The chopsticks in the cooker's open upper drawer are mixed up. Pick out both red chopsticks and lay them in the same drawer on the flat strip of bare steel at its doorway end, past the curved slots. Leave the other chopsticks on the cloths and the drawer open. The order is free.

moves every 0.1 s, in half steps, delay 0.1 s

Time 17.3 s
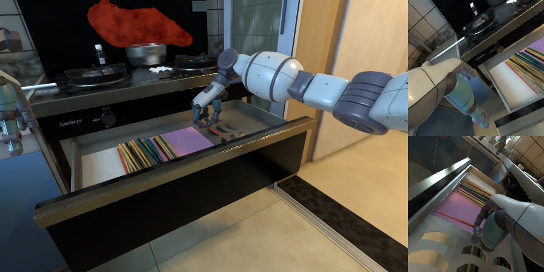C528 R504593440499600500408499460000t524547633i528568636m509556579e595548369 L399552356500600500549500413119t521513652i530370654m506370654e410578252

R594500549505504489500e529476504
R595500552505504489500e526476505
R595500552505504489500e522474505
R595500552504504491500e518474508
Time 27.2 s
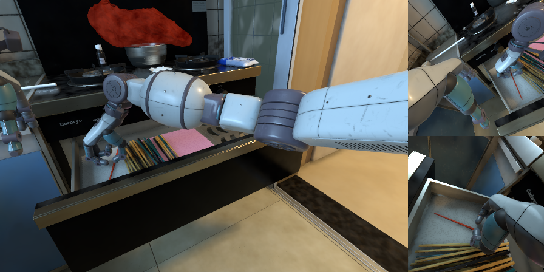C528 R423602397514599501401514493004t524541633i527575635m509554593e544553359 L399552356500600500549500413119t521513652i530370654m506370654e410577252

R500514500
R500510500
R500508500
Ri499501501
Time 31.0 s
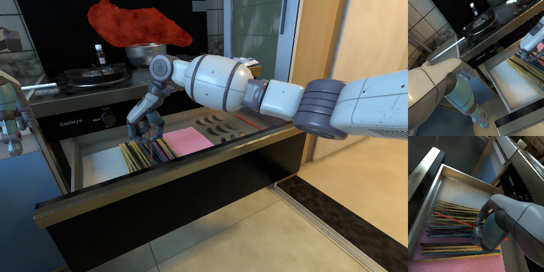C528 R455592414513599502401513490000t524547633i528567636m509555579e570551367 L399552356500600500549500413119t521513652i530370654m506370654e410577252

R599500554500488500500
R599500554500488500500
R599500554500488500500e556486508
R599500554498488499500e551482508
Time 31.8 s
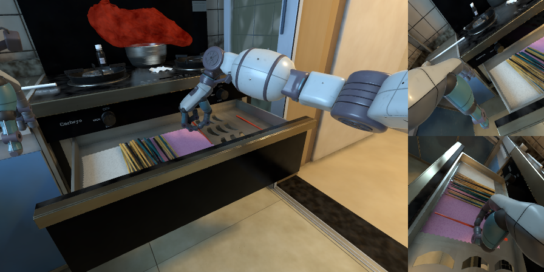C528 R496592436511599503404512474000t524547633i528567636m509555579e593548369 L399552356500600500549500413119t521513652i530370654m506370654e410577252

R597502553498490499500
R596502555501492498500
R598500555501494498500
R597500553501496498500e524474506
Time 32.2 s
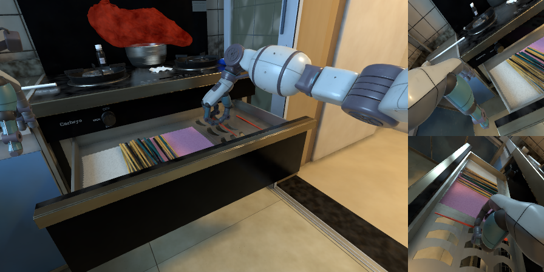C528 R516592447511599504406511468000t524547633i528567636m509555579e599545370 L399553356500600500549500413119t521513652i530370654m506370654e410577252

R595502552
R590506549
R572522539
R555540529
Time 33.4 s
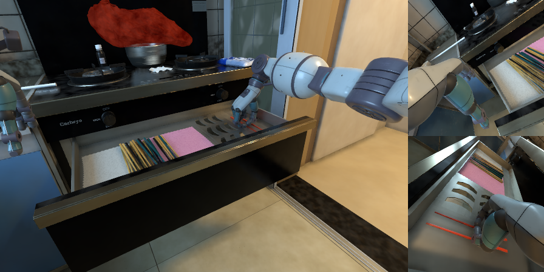C528 R543604461511599504407512466000t524546633i528567636m509555579e601543371 L399552356500600500549500413119t521513652i530370654m506370654e410577252

Rt501504499i500496498
R500502500t499500500i500499500
R500496500t500499500i500501500
R499486502
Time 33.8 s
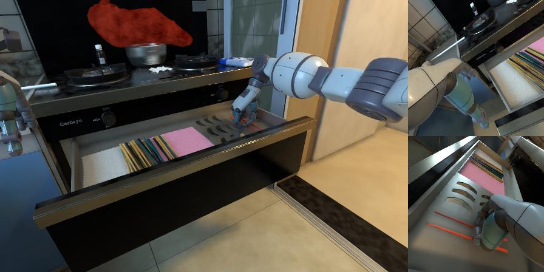C528 R543604461511599504407512466000t524546633i528567636m509555579e601543371 L399552356500600500549500413119t521513652i530370654m506370654e410578252

R497470501t500498500i500502500
R496452498t500495500i499506500m500499506
R494438495t500492500i498509500m500500507e517476506
R491424491t501490502i498511500m500500507
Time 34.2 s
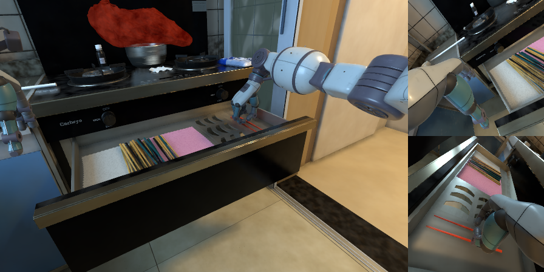C528 R543597461511599504407512466000t524543633i528571636m509555582e602541371 L399552356500600500549500413119t521513652i530370654m506370654e410577252

R494412484t500489502i498511500m500500507
R498404475t500490500i498511499m500499506
R504404462t500491499i498511500m500500505
R510406454t500490502i499510501m500500503
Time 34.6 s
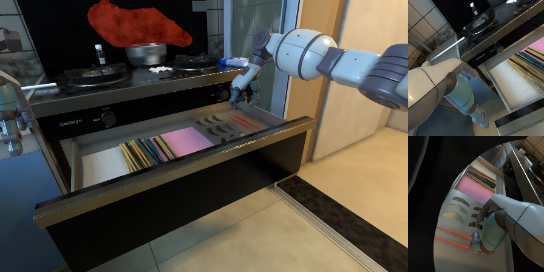C528 R542580457512599505407513466019t524530634i525585635m509554591e608536372 L399552356500600500549500413119t521513652i530370654m506370654e410578253

R517416444t500494502e562484489
R521426439t500497501e564486485
R520438441t500500499e558490484
R516450450t500500499e545492488
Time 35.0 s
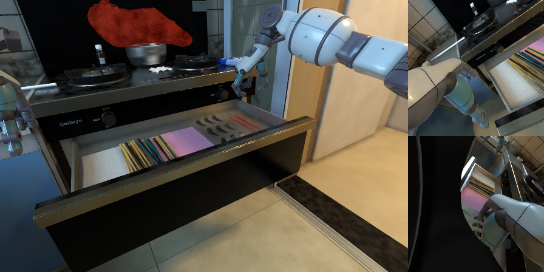C528 R545563446512599505407513466030t524523635i524593636m509554593e620533369 L399552356500600500549500413119t521513652i530370654m506370654e410577252

R515462463497498501500
R512472473
R506484483497500501500
hold
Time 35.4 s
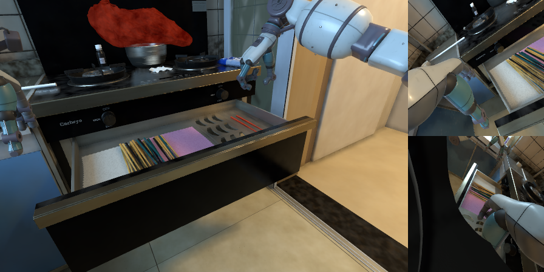C528 R547555438511599505407512465030t524523635i525593636m509554593e628532367 L399552356500600500549500413119t521513652i530370654m506370654e410577252

hold
hold
hold
hold
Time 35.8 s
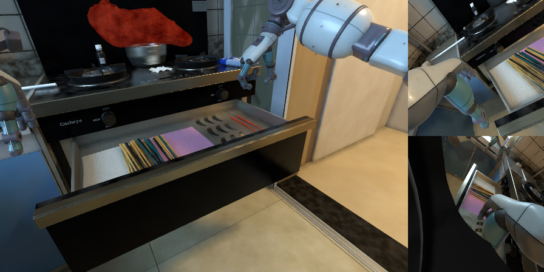C528 R547555438511599504407512466030t524523635i524593636m509554593e629532367 L399552356500600500549500413119t521513652i530370654m506370654e410577252

R500500500
hold
hold
hold
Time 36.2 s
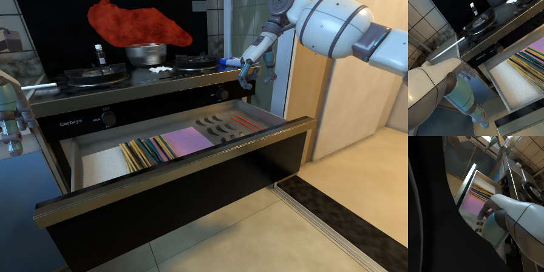C528 R547555438511599504407512466030t524523635i524593636m509554593e628532367 L399552356500600500549500413119t521513652i530370654m506370654e410577252

hold
hold
hold
hold
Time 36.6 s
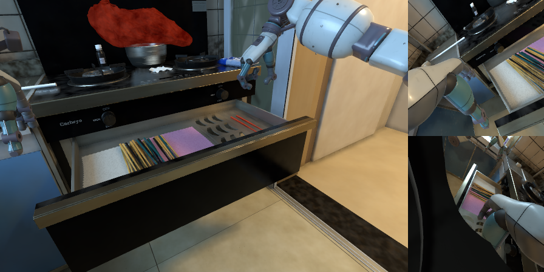C528 R547555438511599504407512466030t524523635i524593636m509554593e628532367 L399552356500600500549500413119t521513652i530370654m506370654e410577252

done
